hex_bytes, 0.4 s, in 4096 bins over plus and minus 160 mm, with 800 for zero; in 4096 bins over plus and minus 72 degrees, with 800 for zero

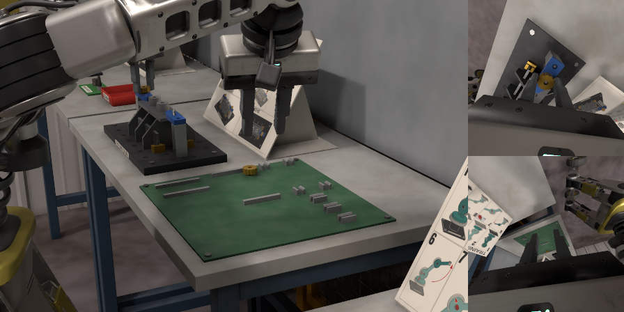R 27 267 925, -7 92 40, -99 -1 -16, 30. L -251 448 1938, 0 100 0, 73 0 68, 32. Base. Camera 1395, -1 32 95, 100 4 0

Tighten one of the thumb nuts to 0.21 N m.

800800800800800800BA48008008007FF80088CFFF800800800
